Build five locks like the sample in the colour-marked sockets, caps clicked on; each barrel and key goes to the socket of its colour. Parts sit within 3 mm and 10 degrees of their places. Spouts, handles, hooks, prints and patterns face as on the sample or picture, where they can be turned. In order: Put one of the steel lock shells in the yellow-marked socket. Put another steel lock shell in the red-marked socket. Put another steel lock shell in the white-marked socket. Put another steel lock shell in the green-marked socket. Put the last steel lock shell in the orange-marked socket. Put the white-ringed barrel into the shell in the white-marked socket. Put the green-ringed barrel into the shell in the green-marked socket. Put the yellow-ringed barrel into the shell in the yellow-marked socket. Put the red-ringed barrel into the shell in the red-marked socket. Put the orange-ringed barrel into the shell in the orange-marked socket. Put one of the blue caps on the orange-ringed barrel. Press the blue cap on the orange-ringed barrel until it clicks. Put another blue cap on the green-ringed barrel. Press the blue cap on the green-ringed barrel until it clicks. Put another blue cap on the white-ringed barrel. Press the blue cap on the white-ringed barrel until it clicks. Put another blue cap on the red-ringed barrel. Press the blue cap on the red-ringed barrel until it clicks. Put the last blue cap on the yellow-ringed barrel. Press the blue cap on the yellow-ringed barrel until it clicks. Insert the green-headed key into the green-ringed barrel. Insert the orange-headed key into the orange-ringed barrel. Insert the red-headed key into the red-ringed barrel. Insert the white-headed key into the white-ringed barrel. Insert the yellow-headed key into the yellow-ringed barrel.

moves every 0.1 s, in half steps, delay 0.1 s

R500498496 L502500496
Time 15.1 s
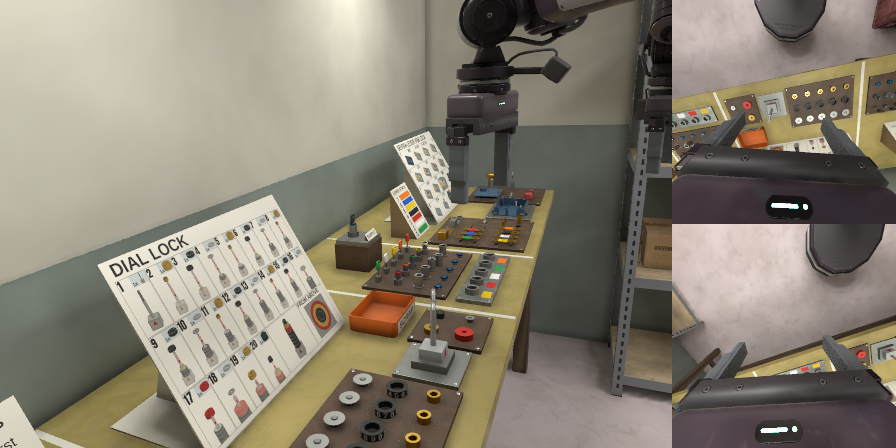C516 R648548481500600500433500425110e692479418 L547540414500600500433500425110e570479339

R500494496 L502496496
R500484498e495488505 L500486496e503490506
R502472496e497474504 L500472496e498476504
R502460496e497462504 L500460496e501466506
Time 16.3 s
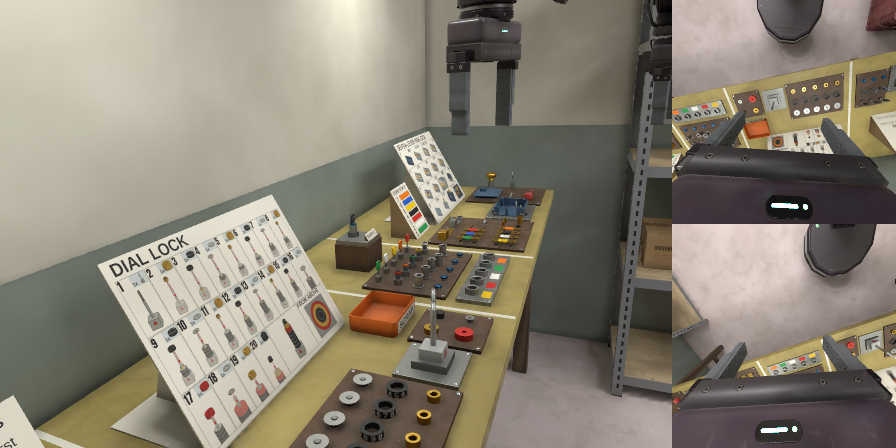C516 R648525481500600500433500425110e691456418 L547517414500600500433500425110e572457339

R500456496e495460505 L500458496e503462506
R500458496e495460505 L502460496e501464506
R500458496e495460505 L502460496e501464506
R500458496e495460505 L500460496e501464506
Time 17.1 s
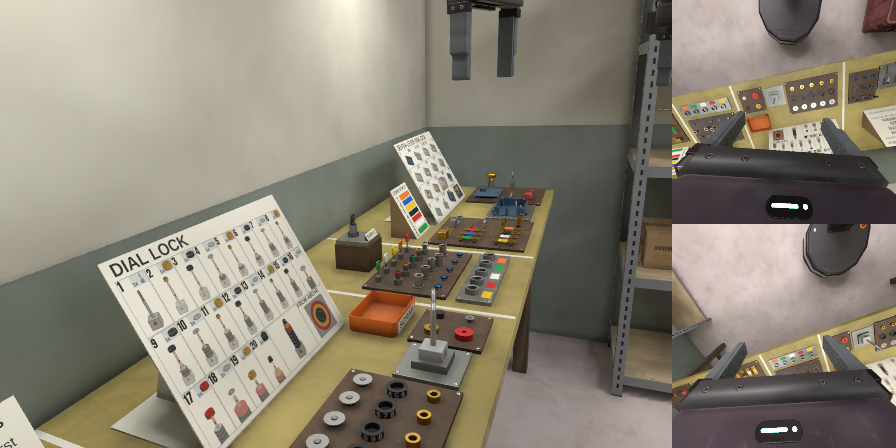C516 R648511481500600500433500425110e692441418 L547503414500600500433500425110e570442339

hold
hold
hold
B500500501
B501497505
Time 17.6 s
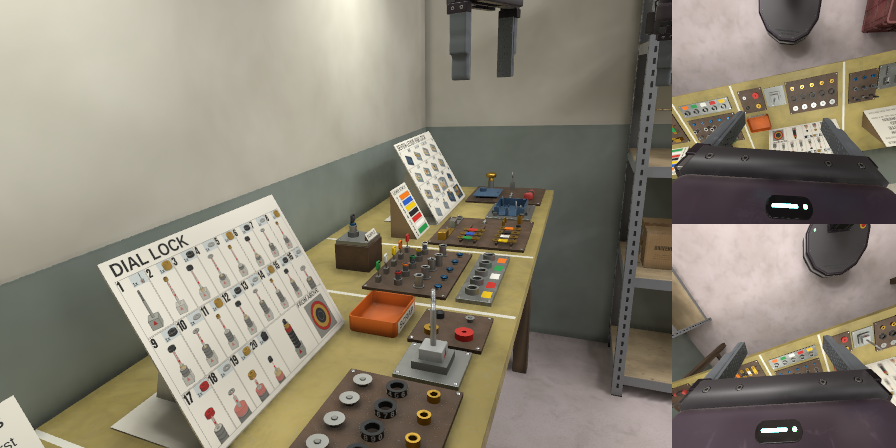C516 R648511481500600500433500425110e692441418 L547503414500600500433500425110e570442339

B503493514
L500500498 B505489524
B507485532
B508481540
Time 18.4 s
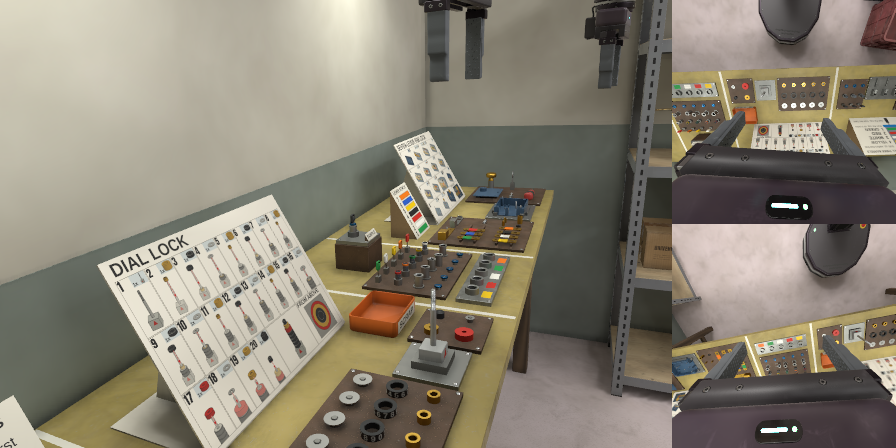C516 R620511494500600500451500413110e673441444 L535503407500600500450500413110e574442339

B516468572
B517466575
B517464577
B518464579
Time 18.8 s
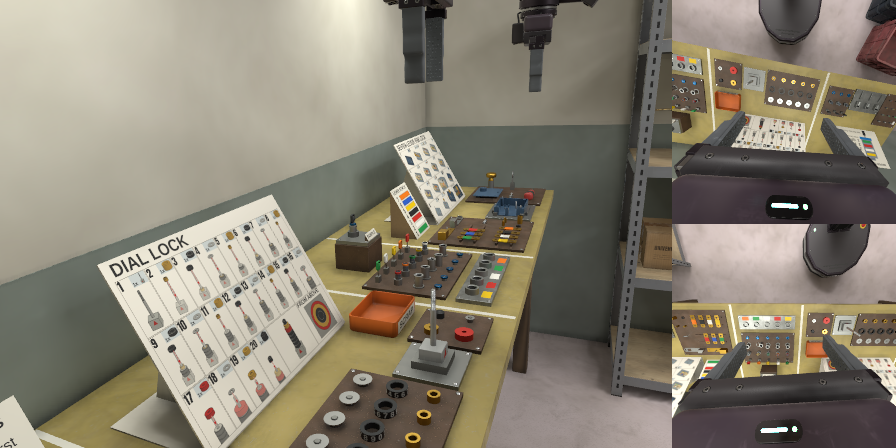C516 R586511501500600500471500404110e649441465 L523503397500600500471500404110e577442339

B518464579
B518464578
B517465576
B516467574
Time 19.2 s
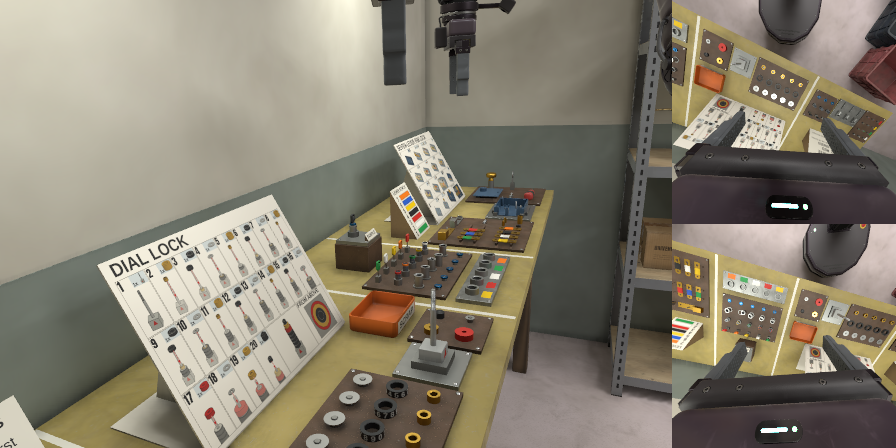C516 R550511500500600500496500400110e619441480 L514503384500600500495500400110e580442340

B515469570
B514471564
B513473558
B511476551
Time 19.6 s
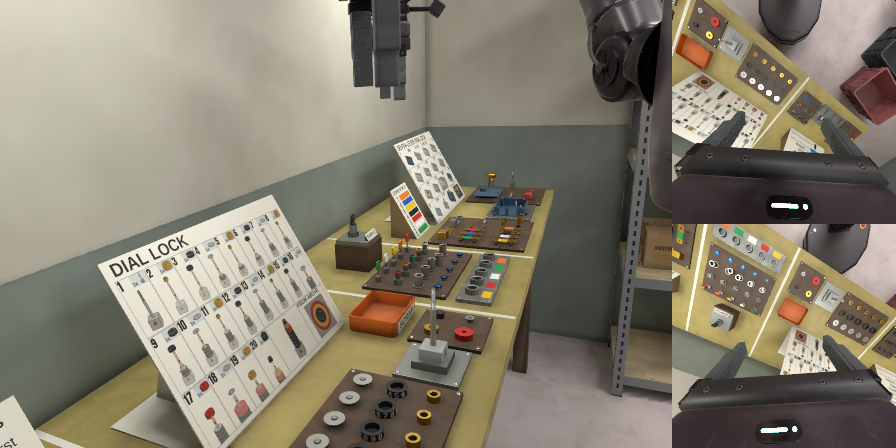C516 R519511491500600500517500401110e593441487 L508503371500600500516500401110e582442342

B509479544
B507483536
B506487527
B504492518
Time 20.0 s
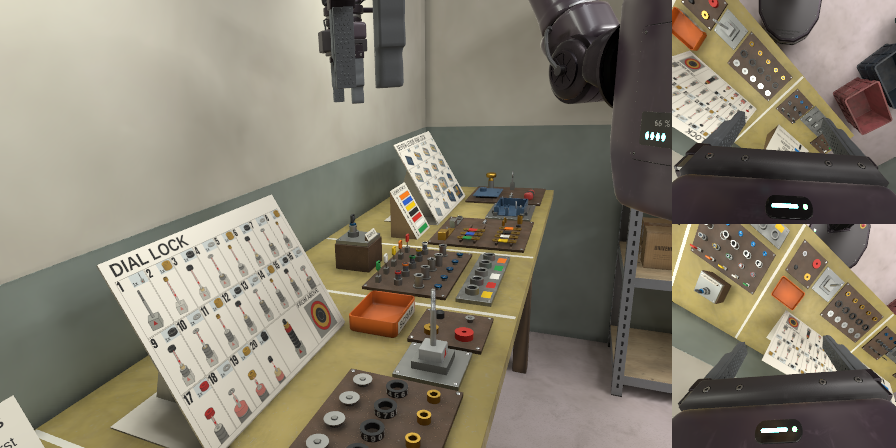C516 R502511484501600500529500404110e577441488 L506503363500600500529500404110e583442343

B502496509
hold
hold
hold
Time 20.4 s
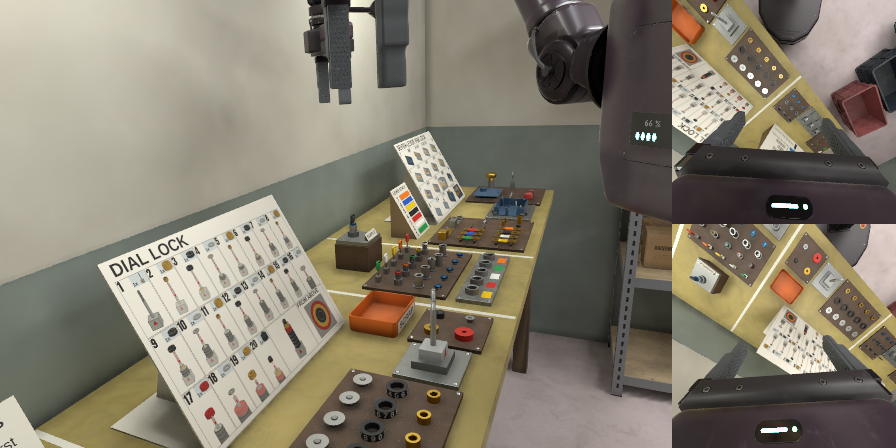C516 R499511482500600500531500405110e575441488 L506503361500600500531500405110e584442343

hold
hold
hold
hold
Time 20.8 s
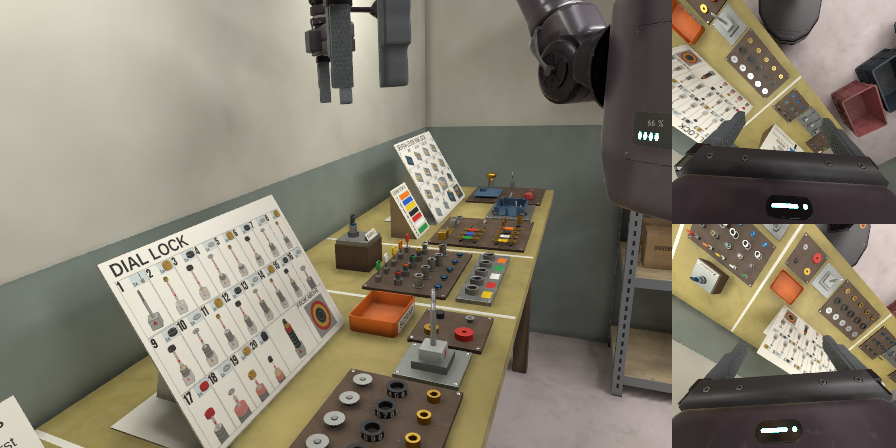C516 R499511482500600500531500405110e575441488 L506503361500600500531500405110e583442344

hold
R506500499500500500460
R517518510500500500460e509500505
R531542522500500500460e523508521
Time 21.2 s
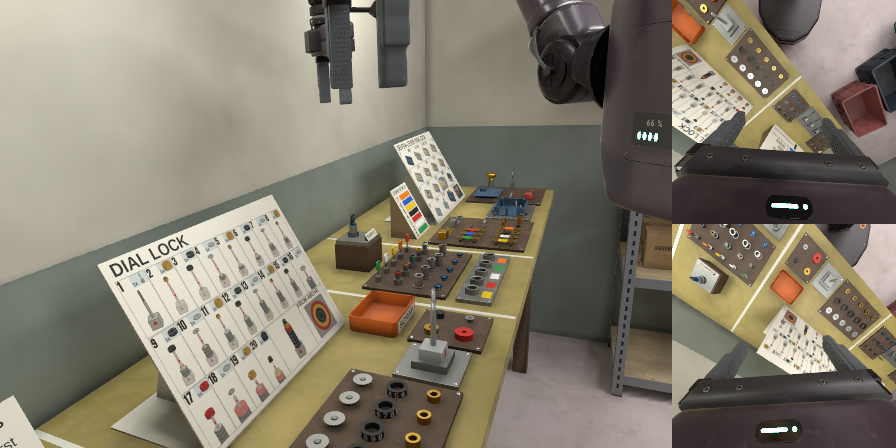C516 R499512482500600500532500405110e576441489 L506503361500600500531500405110e583442343

R544560535e531524543
R553574542500502502460e537538554
R558580543500502502460
R557580541500500500466
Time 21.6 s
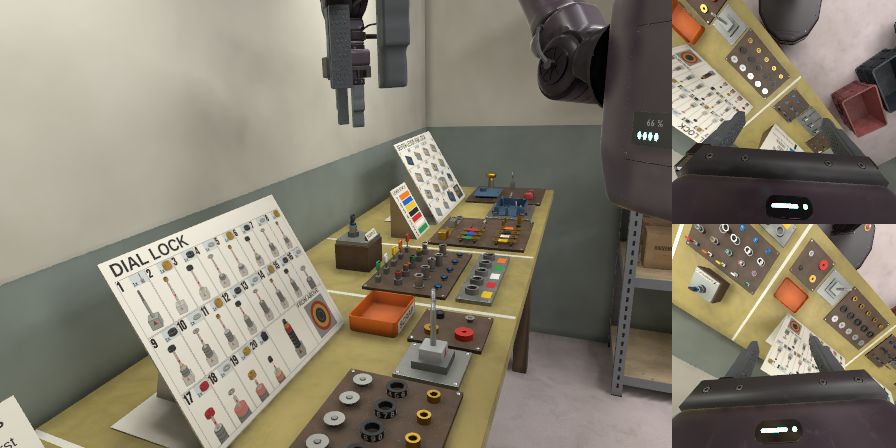C516 R508526491500600500531500405069e586449500 L506503361500600500531500405110e583442344

R555580540
R555578540
R555580542502502500500
R553582540
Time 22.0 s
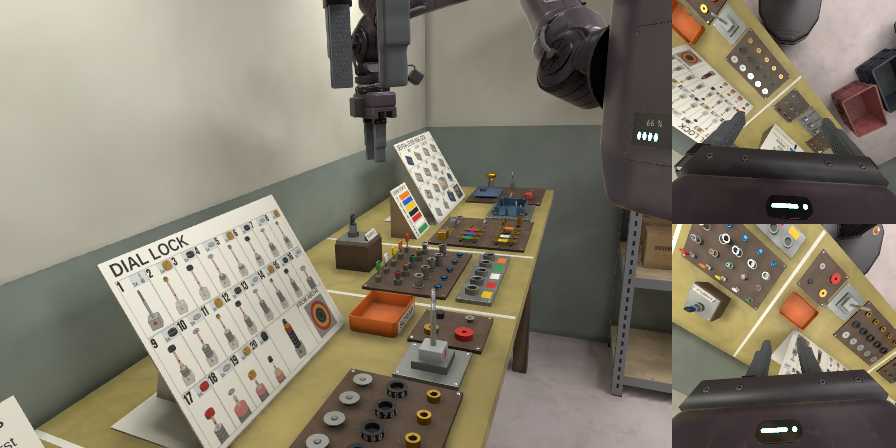C516 R520545501500600499531499405036e594456508 L506503361500600500531500405110e583442344

R549586536
R544590533
R538596528
R531598522
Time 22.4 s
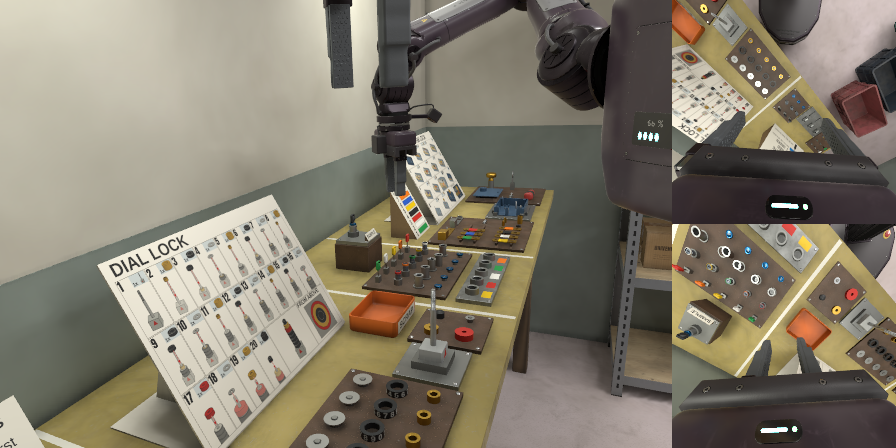C516 R530565509500600500530500405036e597462511 L506503361500600500531500405110e583442344

R524600517e466526516
R518600512500502502500e458530517
R513592507
R508578503
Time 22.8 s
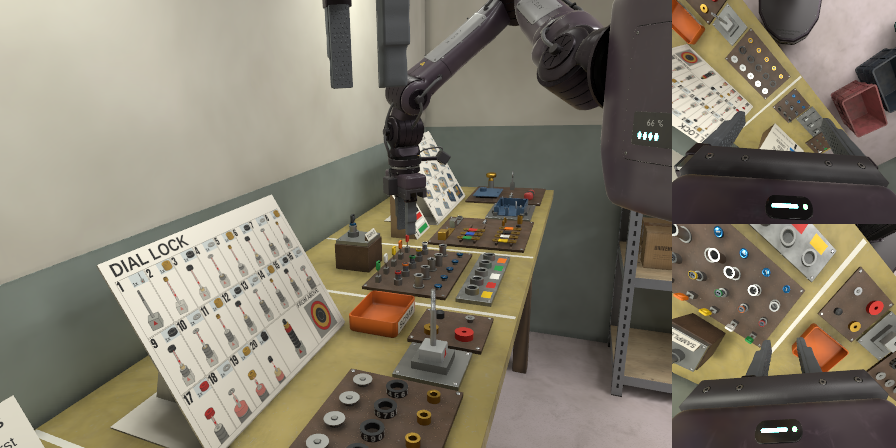C516 R534588512500600500529500404036e589468515 L506503361500600500531500405110e583442343

R506556501502500500500
R504534500
R502514500
hold
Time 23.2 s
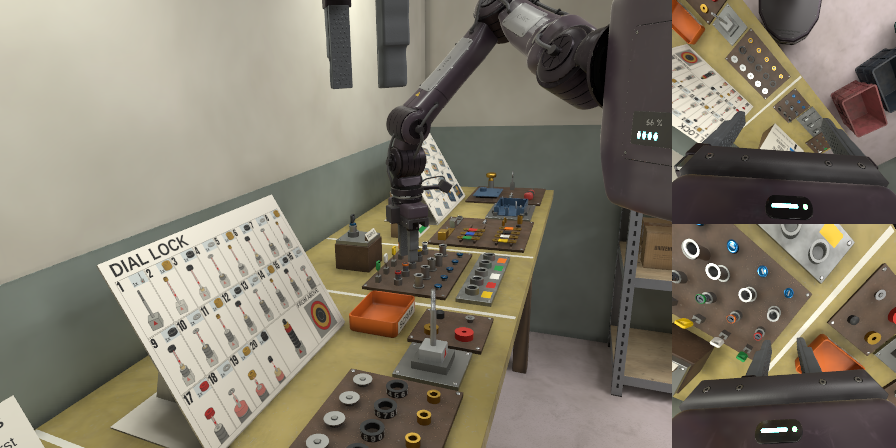C516 R535600513500600500529500404036e585474517 L506503361500600500531500405110e583442343

hold
hold
hold
R502496498
R504494498
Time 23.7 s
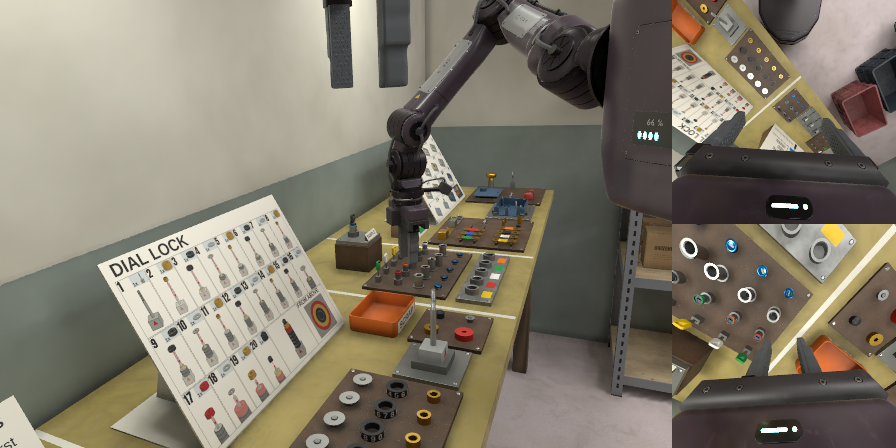C516 R535600513500600500529500404036e585473517 L506503361500600500531500405110e583442343

hold
R504498498
hold
hold
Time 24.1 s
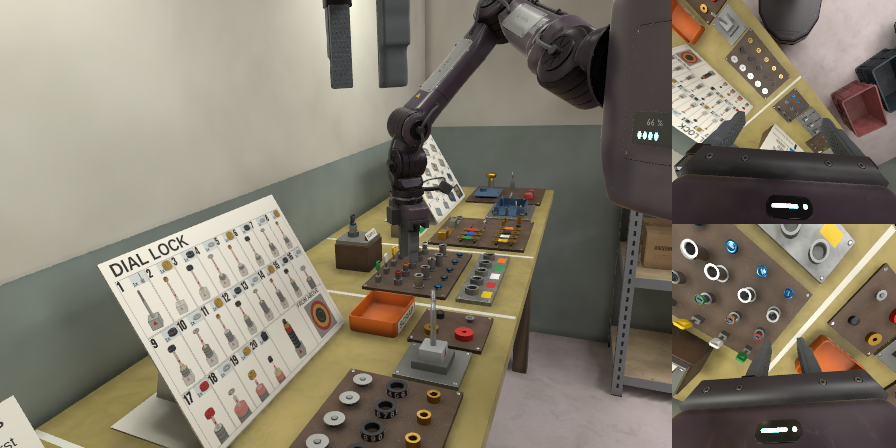C516 R535599513500600500529500404036e585473517 L506503361500600500531500405110e583442343

R502508486500502500500
R503518473500504500500
R503530471500504500500
R503536475500506500500
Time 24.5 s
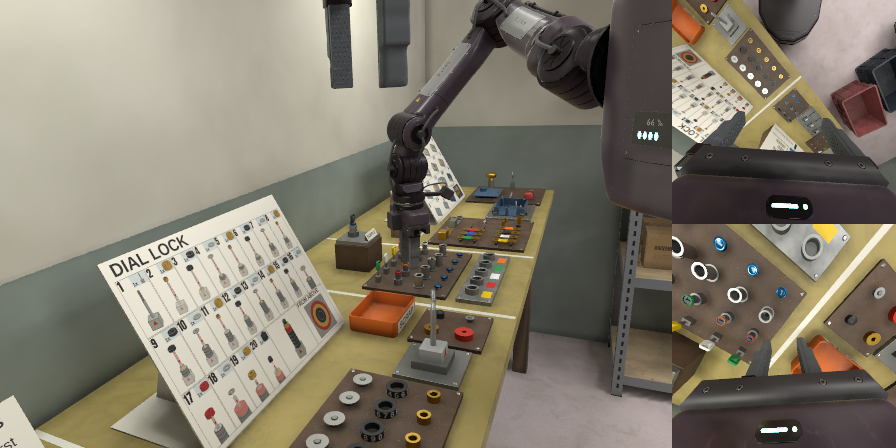C516 R535603508500600500527500404036e583476518 L506503361500600500531500405110e583442343

R502530486
R501518494500502502500
R504508498
hold
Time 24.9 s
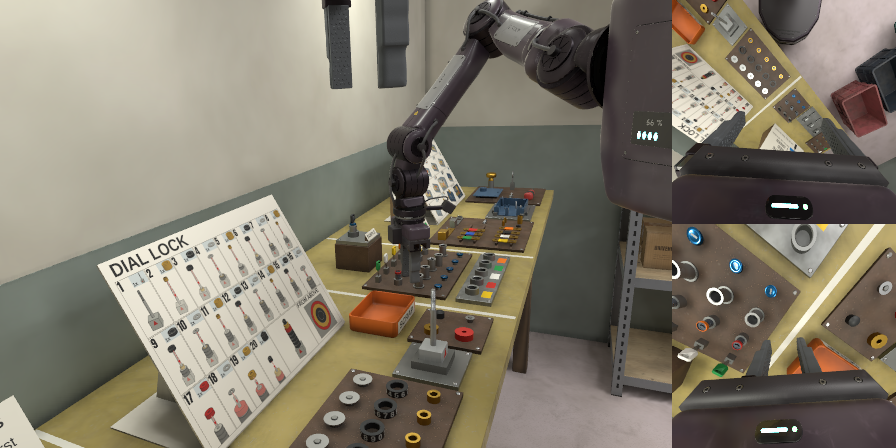C516 R535608507500600500525500403036e581480518 L506503361500600500531500405110e583442343

hold
hold
R510494517
R518492536
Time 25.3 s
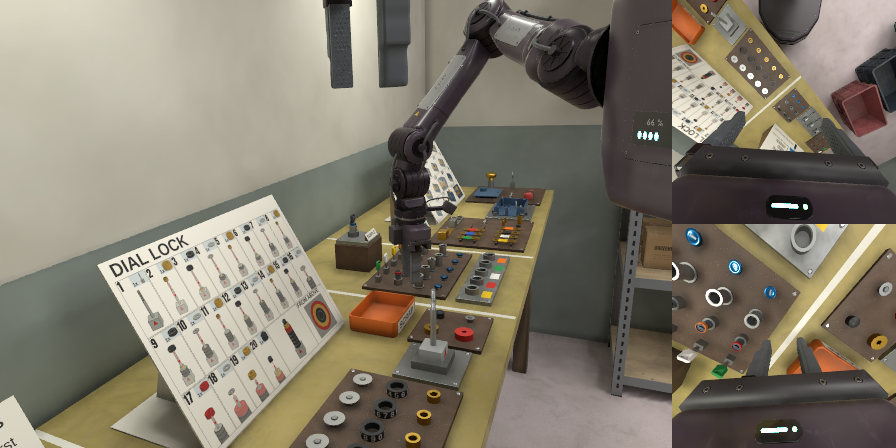C516 R536608508500600500525500403036e581479518 L506503361500600500531500405110e583442343

R526494547
R526496547
R521500538
R515502522
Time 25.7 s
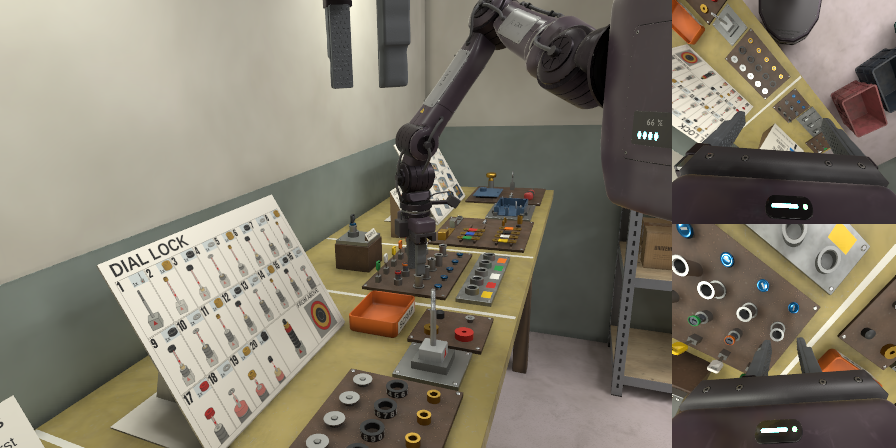C516 R540608518500600500525500403036e583475517 L506503361500600500531500405110e583442343

hold
hold
R502498498
hold
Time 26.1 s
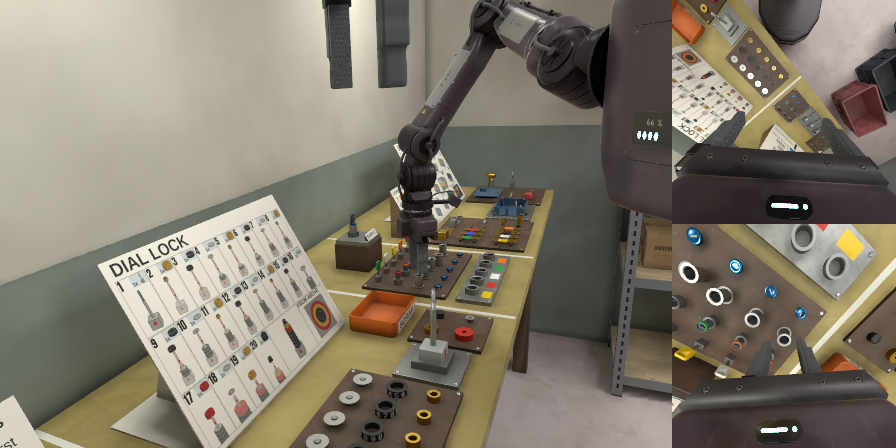C516 R541608519500600500525500403036e583475517 L506503361500600500531500405110e583442343

R502502500
R504514500
R504526500
R504524498
R504516500
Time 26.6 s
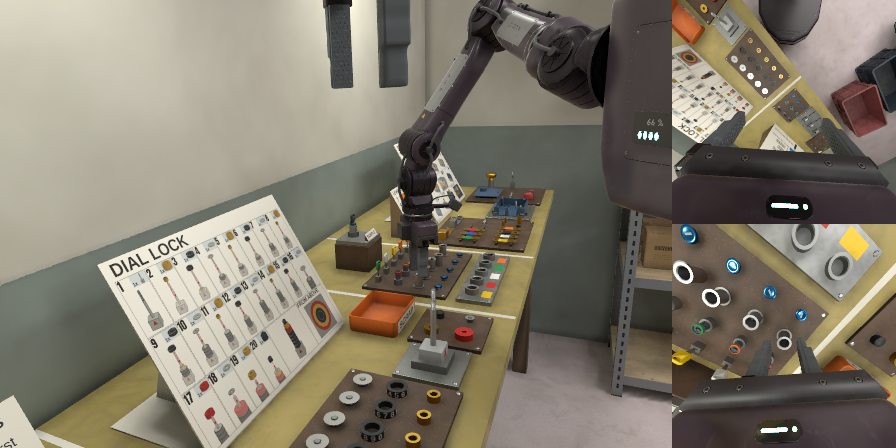C516 R541612519500600500525500403036e581478518 L506503361500600500531500405110e583442343

hold
R502500498
R502498498500500500464
hold
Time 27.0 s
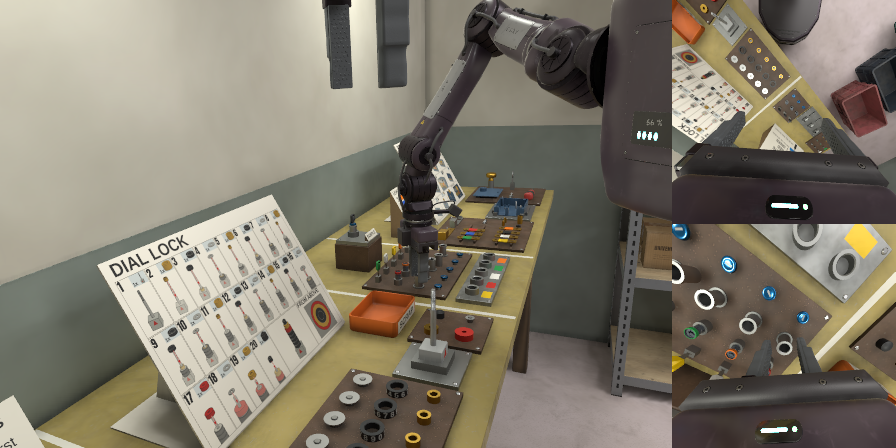C516 R541614519500600500525500403036e581479518 L506503361500600500531500405110e583442343

hold
hold
hold
hold
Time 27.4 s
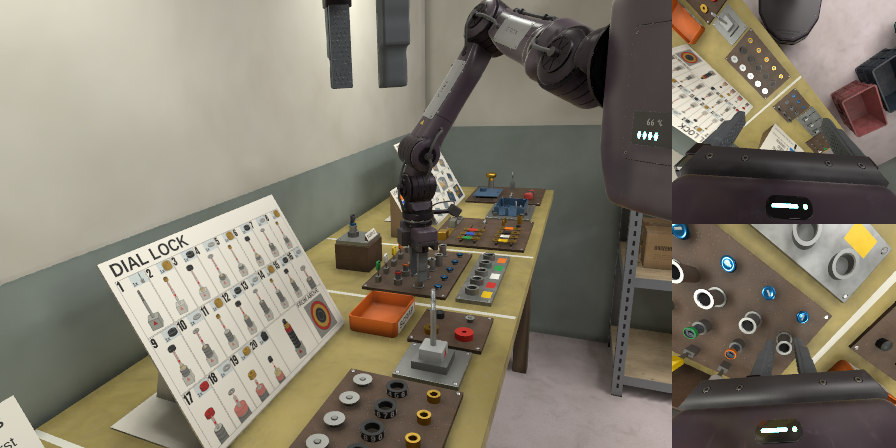C516 R541614519500600500525500403021e581479518 L506503361500600500531500405110e583442343

hold
hold
R502494500
R506478497500504500500
R513460492500512500500
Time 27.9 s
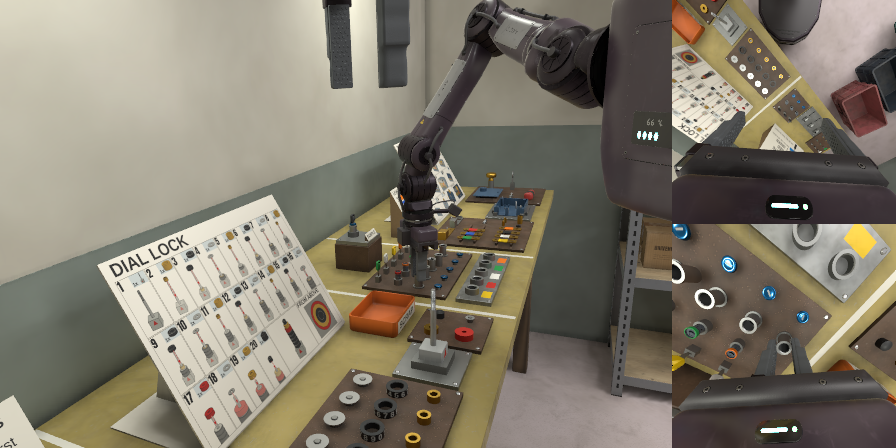C516 R541612519500600500524500403021e582478518 L506503361500600500531500405110e583442343

R538458481500520500500
R565464468500528500500
R580480458498532500500
R586494457498532500500
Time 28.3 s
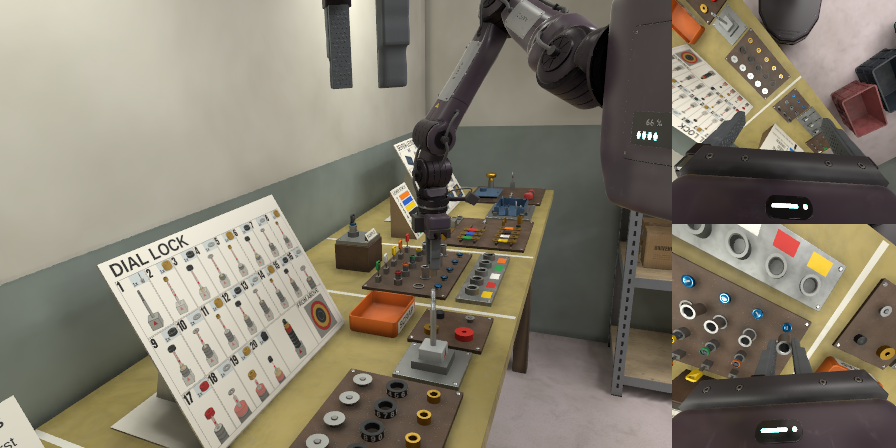C516 R553605513500600500504500400021e590468515 L506503361500600500531500405110e583442343

R578502462500528500500
R565506468500524500500
R544510477500516500500
R525512487500510500500
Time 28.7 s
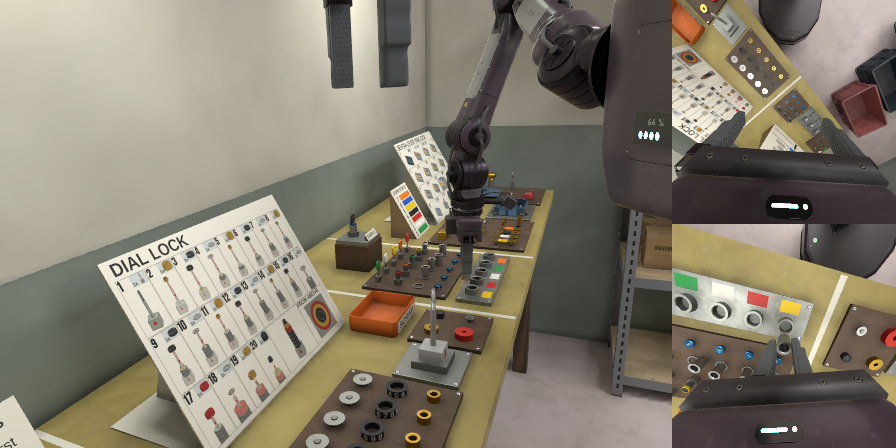C516 R567606507500600500486500401021e593466514 L506503361500600500531500405110e583442344

R511508495
R506500499
hold
hold
R502508498
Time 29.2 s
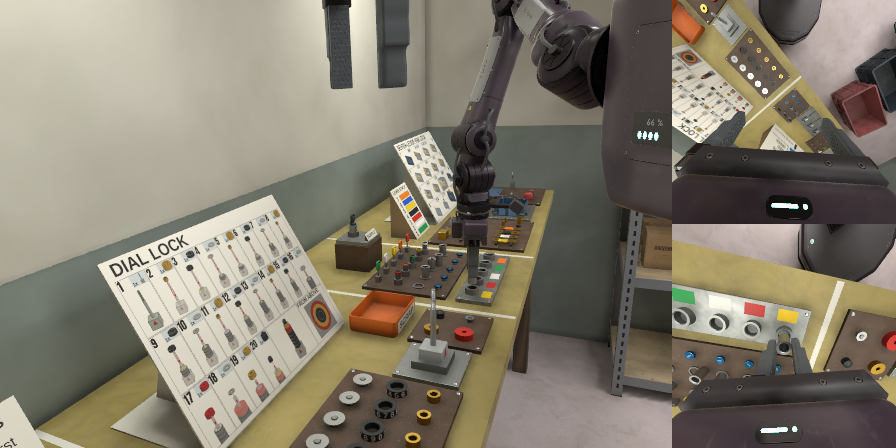C516 R569607506500600500484500401021e593466514 L506503361500600500531500405110e583442343

R502518498
R502520498
R502518500
R502516500
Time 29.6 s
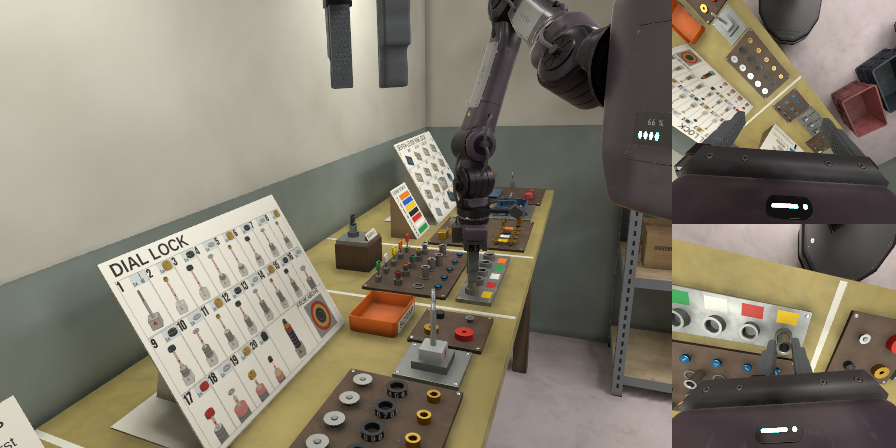C516 R569611506500600500484500401021e590470516 L506503361500600500531500405110e583442343

R502510498500500500515
R502504498
hold
hold
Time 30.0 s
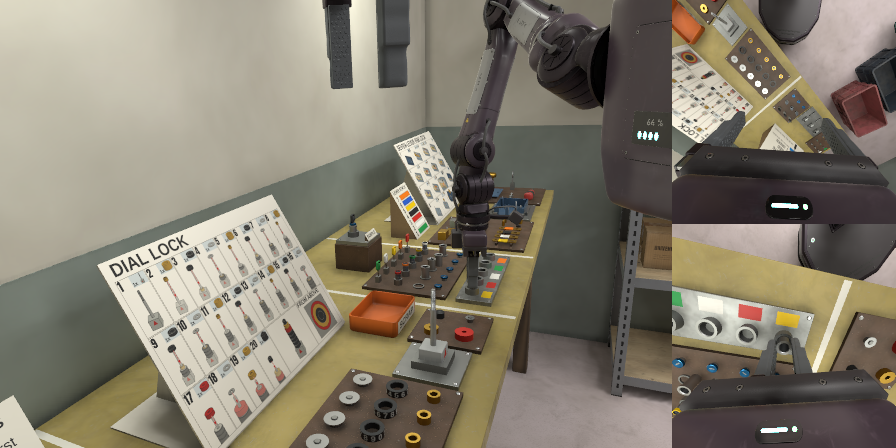C516 R569613506500600500484500401027e589472517 L506503361500600500531500405110e583442343

hold
hold
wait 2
R502478500e517488494
R497462506
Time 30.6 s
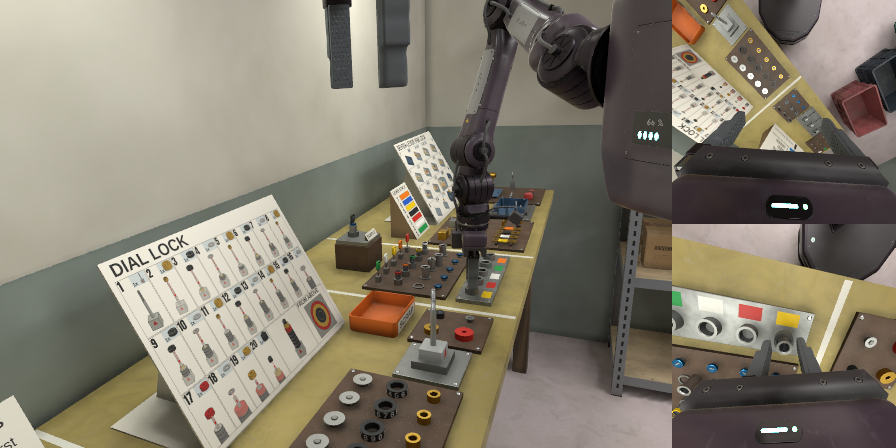C516 R569613506500600499484500401036e591470516 L506503361500600500531500405110e583442344

R479464529
R458474555500502500500
R442486573
R435494578
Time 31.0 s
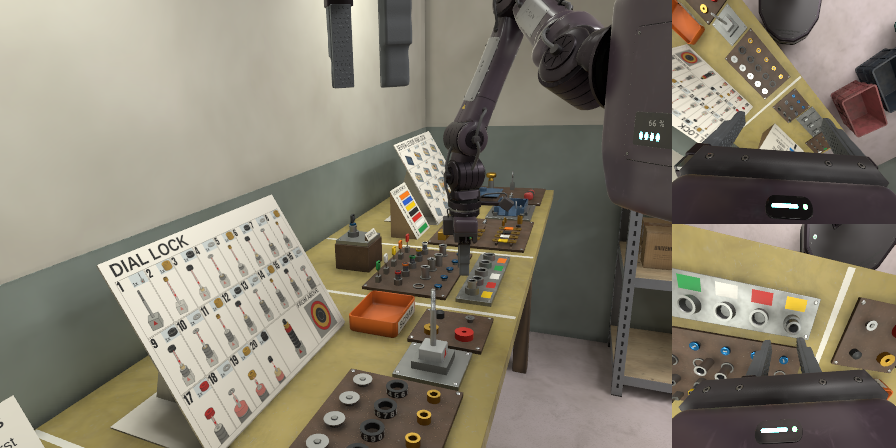C516 R562606515500600500483500401036e592468515 L507503361500600500531500405110e583442344

R440500574
R451504562500502500500
R469508542
R485510522
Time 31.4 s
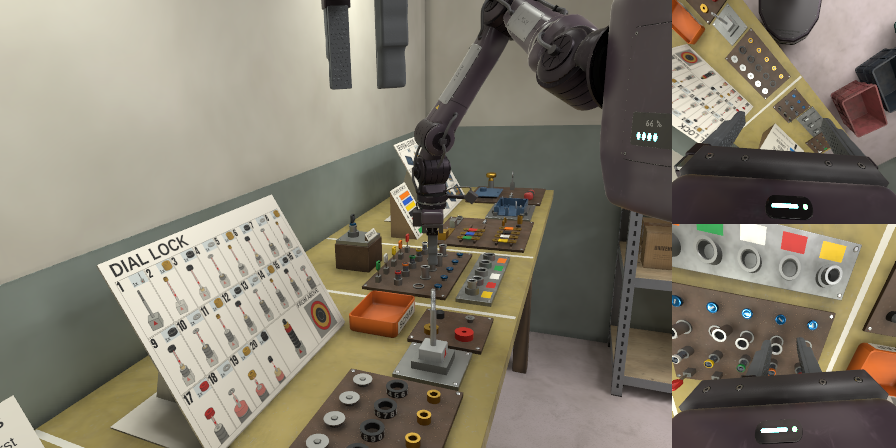C516 R548607530500600499482499402036e588474517 L506503361500600500531500405110e583442344

R497506508
hold
hold
hold
R504514500
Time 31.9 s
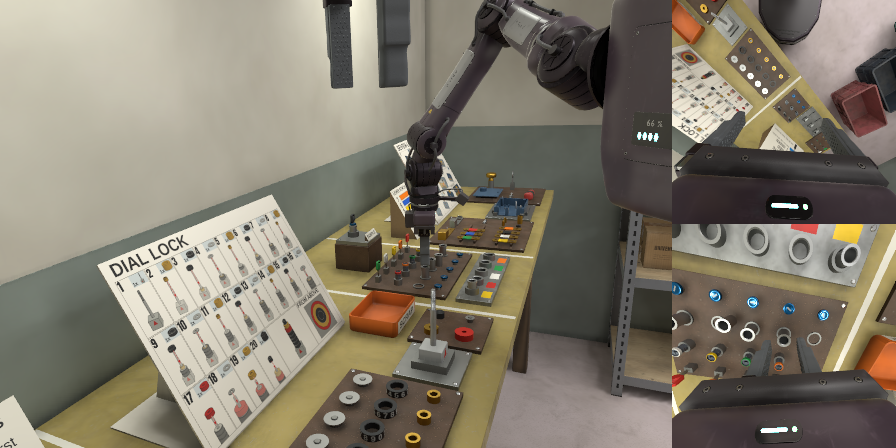C516 R547608532500600499482499402036e587475517 L506503361500600500531500405110e583442344

R504526500502500502500
R502524498
R502516498
hold
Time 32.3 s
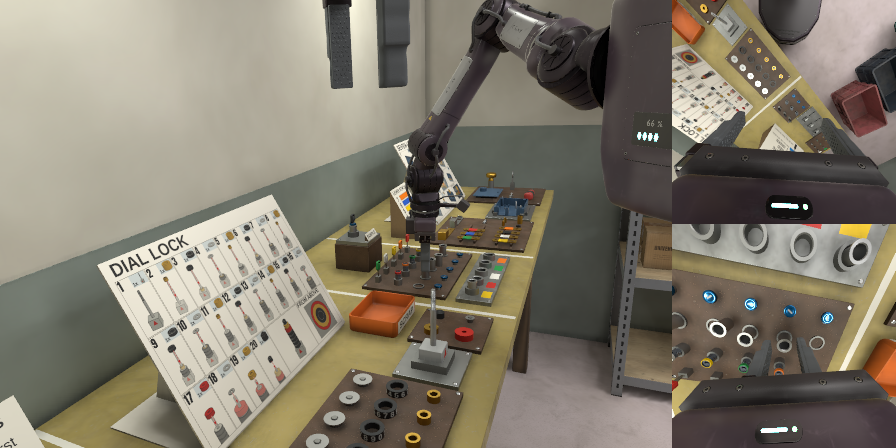C516 R547613532500600500482500402036e584478518 L506503361500600500531500405110e583442344

R502500498500500500500
R502498500
R502498500500500500464
hold
hold
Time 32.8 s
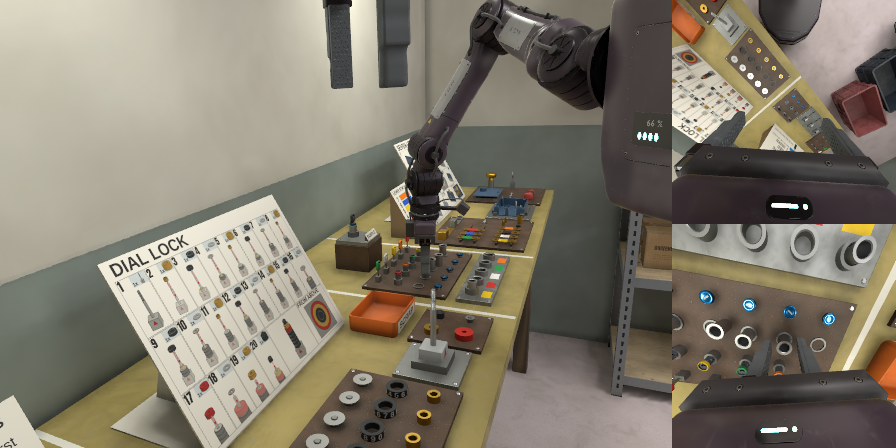C516 R547614532500600500482500402036e584478519 L506503361500600500531500405110e583442344

hold
hold
hold
R504488498
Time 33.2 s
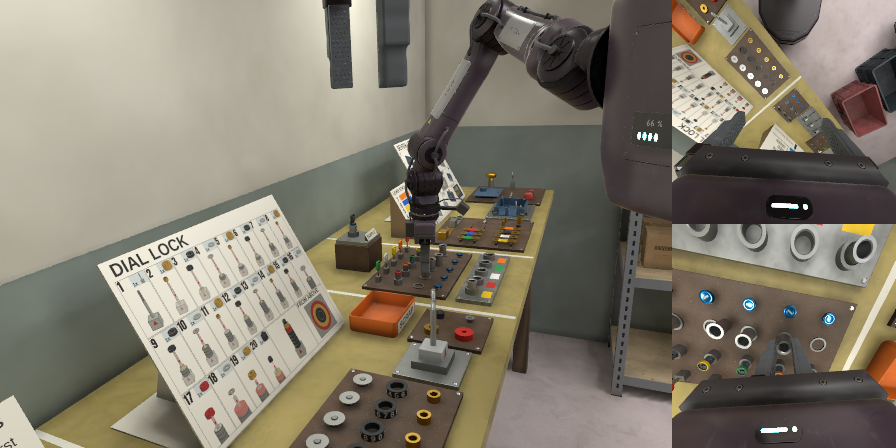C516 R547614532500600500482500402020e584478519 L506503361500600500531500405110e583442344

R508468497500502500500
R525456487500506500500
R551460474500510500500
R574472463500512500500
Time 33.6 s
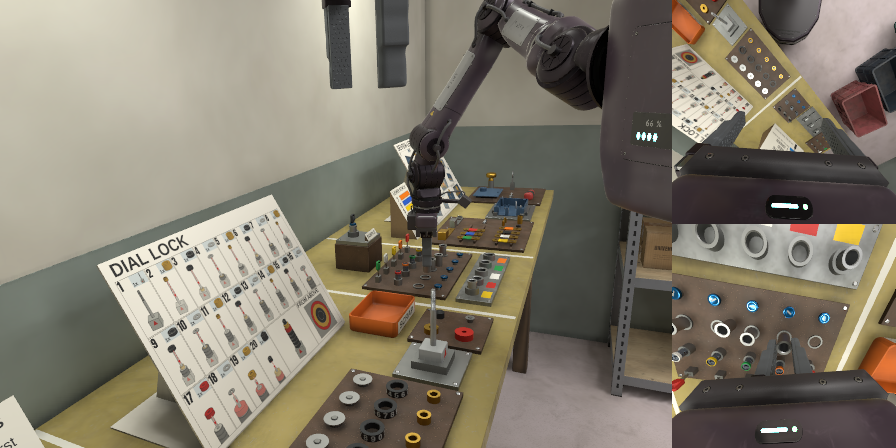C516 R551607530500600500479500402020e590471516 L506503361500600500531500405110e583442344

R586486457500512500500
R584498458500512500500
R572506463498510500500
R553510473498508500500
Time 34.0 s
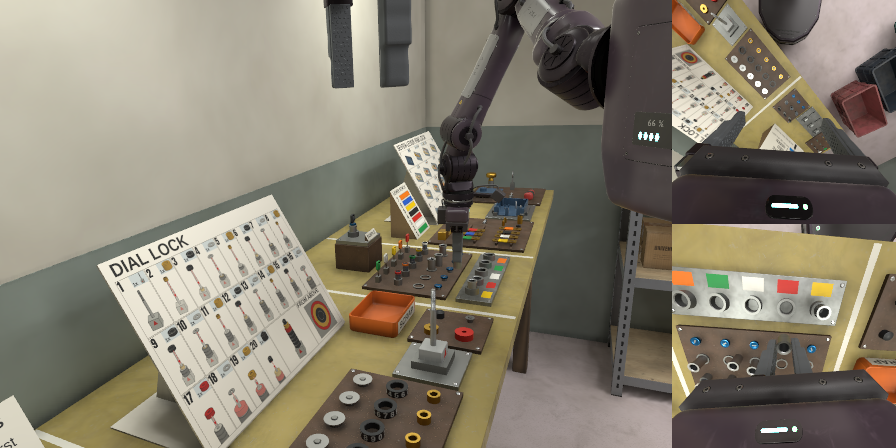C516 R569605522500600500470500405020e596465513 L507503361500600500531500405110e583442344

R532512484500506500500
R519508492
hold
hold
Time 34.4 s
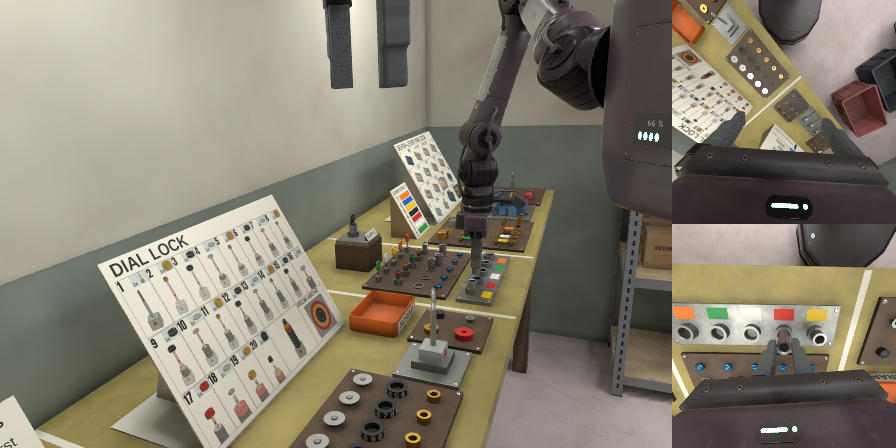C516 R575607519500600500467500406020e597465513 L506503361500600500531500405110e583442344

R502498498
hold
hold
R502508500
R502518500
